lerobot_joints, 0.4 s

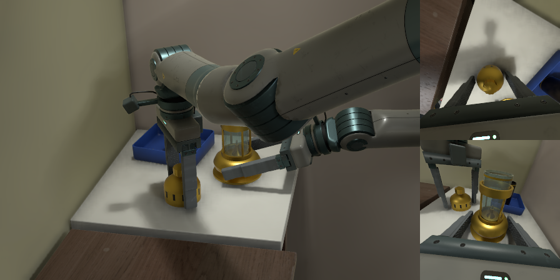R joints -8 10 -18 102 -23 -25 -148, 602 -170 29, 93 11 -35, 11 -99 0, 99. L joints 56 -3 -69 49 50 -83 88, 671 -49 19, 0 0 -100, 64 -77 0, 90. Torso joints 854. Base. Camera 239 948 675, 31 -84 -45, -94 -33 -4
{"right_j1.pos": -8.5, "right_j2.pos": 9.9, "right_j3.pos": -17.5, "right_j4.pos": 102.5, "right_j5.pos": -22.6, "right_j6.pos": -24.8, "right_j7.pos": -148.5, "right_grip.pos": 77, "left_j1.pos": 56.2, "left_j2.pos": -3.4, "left_j3.pos": -69.5, "left_j4.pos": 49.0, "left_j5.pos": 50.4, "left_j6.pos": -83.1, "left_j7.pos": 88.3, "left_grip.pos": 70, "t1.pos": 853.7, "forward.pos": 0.0, "left.pos": 0.0, "turn_left.pos": 0.0}

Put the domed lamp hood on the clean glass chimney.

{"right_j1.pos": -8.4, "right_j2.pos": 9.9, "right_j3.pos": -17.6, "right_j4.pos": 102.4, "right_j5.pos": -22.5, "right_j6.pos": -24.7, "right_j7.pos": -148.5, "right_grip.pos": 69, "left_j1.pos": 56.2, "left_j2.pos": -3.5, "left_j3.pos": -69.5, "left_j4.pos": 48.7, "left_j5.pos": 50.5, "left_j6.pos": -83.1, "left_j7.pos": 88.2, "left_grip.pos": 48, "t1.pos": 853.8, "forward.pos": 0.0, "left.pos": 0.0, "turn_left.pos": 0.0}
